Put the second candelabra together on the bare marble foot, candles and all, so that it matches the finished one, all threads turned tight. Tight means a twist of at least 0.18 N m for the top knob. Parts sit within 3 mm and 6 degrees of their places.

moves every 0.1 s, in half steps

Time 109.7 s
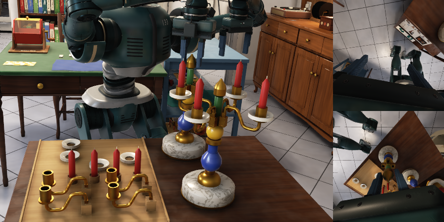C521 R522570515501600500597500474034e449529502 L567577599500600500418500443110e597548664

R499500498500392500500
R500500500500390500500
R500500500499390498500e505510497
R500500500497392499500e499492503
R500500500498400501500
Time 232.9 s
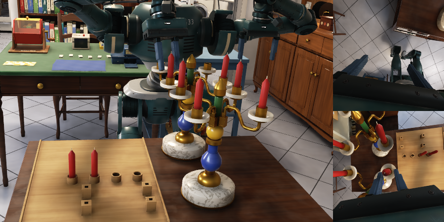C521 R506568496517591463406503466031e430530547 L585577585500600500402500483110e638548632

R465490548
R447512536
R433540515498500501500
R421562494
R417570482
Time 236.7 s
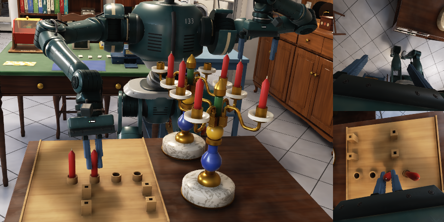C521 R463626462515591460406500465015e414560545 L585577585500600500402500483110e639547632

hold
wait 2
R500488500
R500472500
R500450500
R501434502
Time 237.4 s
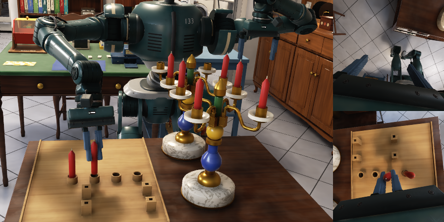C521 R462619462515590460406500465015e414558546 L585577585500600500402500483110e639547632

R507416507
R512400514
R520396525
R529400536
R542410546501500502500
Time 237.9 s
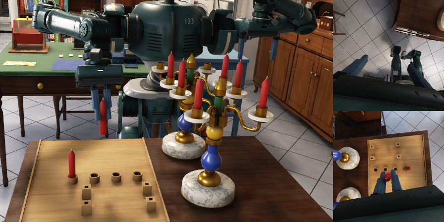C521 R468592468515590460406500465015e412547548 L585577585500600500402500483110e639547632

R550420555499500503500e506452513
R555428562e510454510
R558434570e510458510
R560440570500500500500
R563444571
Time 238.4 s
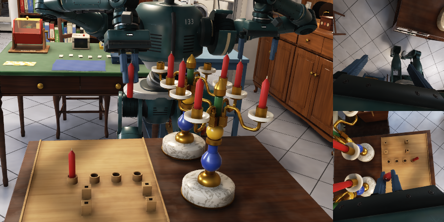C521 R484574486514590459406499466015e415536551 L584577585500600500402500483110e638547632

R566446574
R567452575
R568458577498500501500
R568464577
R570470580e545458508
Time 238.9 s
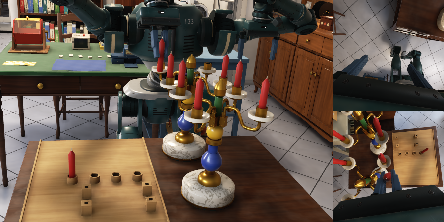C521 R502562506513590458406498466015e423526552 L585577585500600500402500483110e638547632

R571476582
R571482582
R571488582501498502500
R572494584499498503500
R572496584498500501500
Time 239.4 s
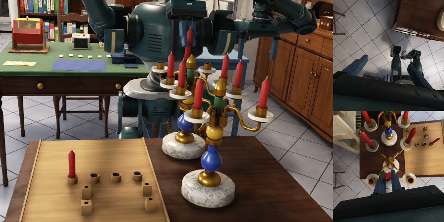C521 R522558529512590458406497465015e439516554 L585577585500600500402500483110e638547632

R568498577
R559498568
R543498548
R526500531
R513500515
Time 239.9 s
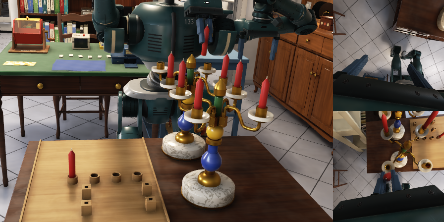C521 R534558543512590458406497466015e453511557 L585577585500600500402500483110e638547632

hold
hold
hold
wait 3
R502500492
R506500484
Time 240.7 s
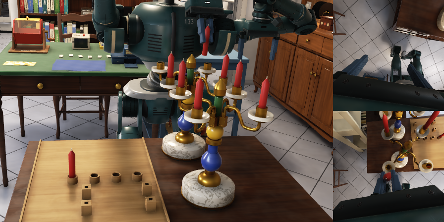C521 R535558541513590458406497466015e453511557 L585577585500600500402500483110e638548632

R512504475
R512506472
R510512479497500499500
R504518488
R501520494
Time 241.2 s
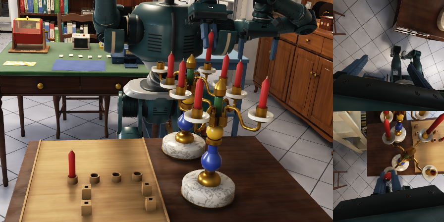C521 R537561536513589457406497466015e455513555 L585577585500600500402500483110e638548632

R501520497
R500518500
R500514500
R499510498
hold
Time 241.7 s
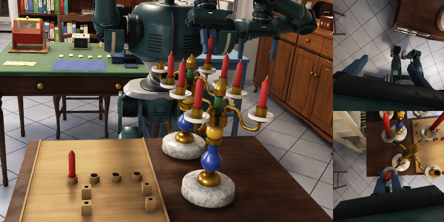C521 R537565536513589457406497466015e455515554 L585577585500600500402500483110e638548632

hold
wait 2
R499510498e499498503
R499522498
R499526498
R499524498
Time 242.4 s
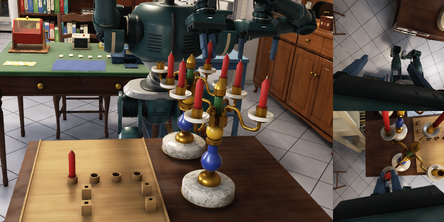C521 R537569536513589457406497466015e455515554 L585577585500600500402500483110e638548632

R500514500
R500506500
hold
hold
R499504498501500502513
hold
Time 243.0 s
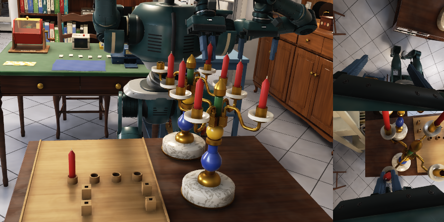C521 R537570536513589457406496466017e456516554 L585577585500600500402500483110e638548632

hold
hold
hold
hold
R497492509500500500503
R490482524
